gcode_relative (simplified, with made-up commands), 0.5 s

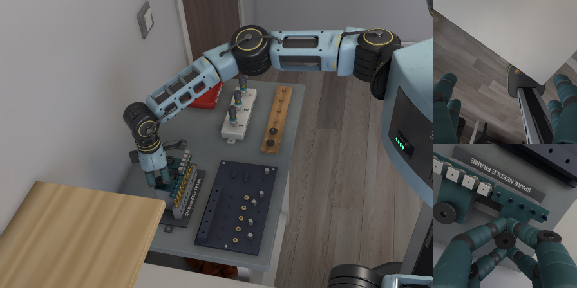R 594 -366 108, 0 0 -100, 15 99 0, 0, tips 19 -4 130, 19 5 131, -19 5 131, -19 -1 130. L 443 260 285, 0 0 -100, 0 -100 0, 112, tips 19 66 131, 19 -66 131, -19 -66 131, -19 66 131. Base. Camera 628 460 1072, -16 -66 -73, -93 35 -11

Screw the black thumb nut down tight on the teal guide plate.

T1 G91 G1 X0.4 Y0.6 Z0.9 A-0.2 B0.1 C-48.0 S0.2
T2 G91 G1 X-0.2 Y-0.3 Z0.2
